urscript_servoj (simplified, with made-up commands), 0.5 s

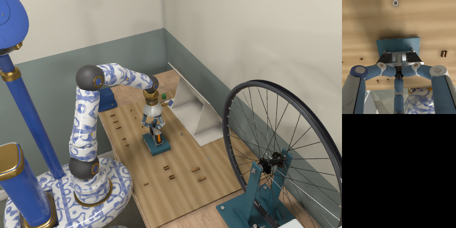R joints -41 19 -16 111 6 51 147, 423 193 142, -1 0 -100, -56 -83 1, 14, tips 0 -15 133, 13 7 133, -13 7 132. Torso joints 582. Base. Camera 87 -810 1140, 29 69 -66, 90 -43 -4
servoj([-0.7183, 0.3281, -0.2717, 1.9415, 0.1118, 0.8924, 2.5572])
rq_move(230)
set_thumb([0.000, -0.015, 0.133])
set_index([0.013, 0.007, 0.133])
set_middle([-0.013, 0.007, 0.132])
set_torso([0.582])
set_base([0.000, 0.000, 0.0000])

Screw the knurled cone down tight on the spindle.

servoj([-0.6711, 0.3215, -0.2137, 1.9372, 0.0839, 0.8974, 2.2702])
rq_move(227)
set_thumb([0.000, -0.016, 0.133])
set_index([0.015, 0.008, 0.133])
set_middle([-0.014, 0.007, 0.132])
